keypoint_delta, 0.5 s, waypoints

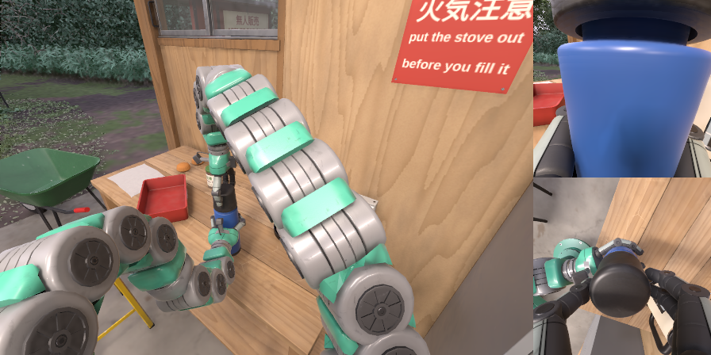R -131 428 604, 1 100 1, 17 -1 99, 65, tips 0 -44 145, 12 38 146, -12 37 146. L -134 543 645, 0 -1 100, 100 0 0, 20, tips 0 26 143, 12 -12 144, -12 -12 143. Camera 715, 0 52 85, 100 0 0

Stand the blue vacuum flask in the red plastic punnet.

R501502497448499562552499439t500527495i500479496m500479496 L506496501466505500496504496t500481494i500509498m500510497
